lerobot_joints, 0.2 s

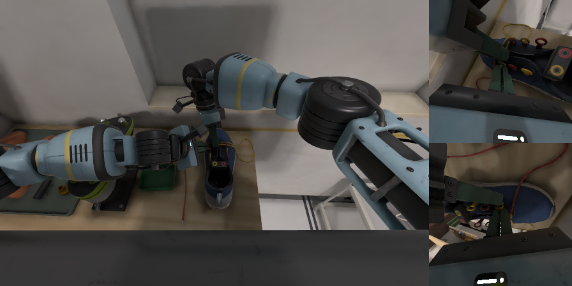R joints 105 -4 -97 53 -79 101 -45, 495 -2 899, -36 -17 -92, 90 17 -39, 4. L joints 86 37 -87 120 -146 56 9, 481 31 892, 51 -48 -72, -86 -25 -45, 3. Torso joints 446. Base. Head 0 54. Camera 164 0 1349, 59 0 -81, 0 -100 0
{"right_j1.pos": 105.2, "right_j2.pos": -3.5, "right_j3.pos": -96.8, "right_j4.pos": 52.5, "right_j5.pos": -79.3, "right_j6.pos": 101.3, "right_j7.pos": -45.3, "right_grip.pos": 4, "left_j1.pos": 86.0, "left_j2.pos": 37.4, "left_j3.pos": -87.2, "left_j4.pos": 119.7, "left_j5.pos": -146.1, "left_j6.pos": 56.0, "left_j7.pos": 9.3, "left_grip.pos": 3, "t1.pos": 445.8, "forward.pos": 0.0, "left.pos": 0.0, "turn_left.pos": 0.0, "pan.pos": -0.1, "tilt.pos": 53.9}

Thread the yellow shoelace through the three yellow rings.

{"right_j1.pos": 105.2, "right_j2.pos": -3.5, "right_j3.pos": -96.8, "right_j4.pos": 52.5, "right_j5.pos": -79.3, "right_j6.pos": 101.3, "right_j7.pos": -45.3, "right_grip.pos": 17, "left_j1.pos": 86.0, "left_j2.pos": 37.4, "left_j3.pos": -87.2, "left_j4.pos": 119.7, "left_j5.pos": -146.1, "left_j6.pos": 56.0, "left_j7.pos": 9.3, "left_grip.pos": 0, "t1.pos": 445.7, "forward.pos": 0.0, "left.pos": 0.1, "turn_left.pos": 0.0, "pan.pos": -0.1, "tilt.pos": 53.9}
